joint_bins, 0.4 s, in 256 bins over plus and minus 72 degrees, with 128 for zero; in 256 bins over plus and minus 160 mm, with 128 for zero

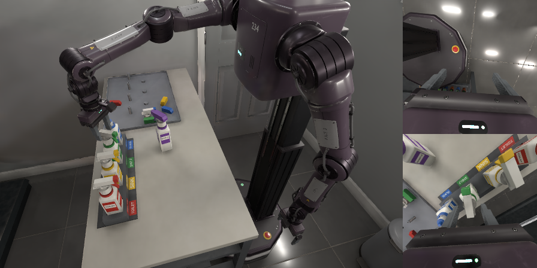R joints 87 -2 -110 27 -78 16 155, 640 -95 1053, 0 -1 -100, 55 83 0, 52. L joints -22 20 -58 34 8 -5 59, -59 281 568, -1 0 -100, 0 100 0, 110. Torso joints 904. Base. Camera 453 595 1625, -20 -70 -69, -96 28 0

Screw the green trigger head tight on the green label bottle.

130 129 125 131 129 131 125 120 128 128 128 128 128 128 128 255 128 128 128 128
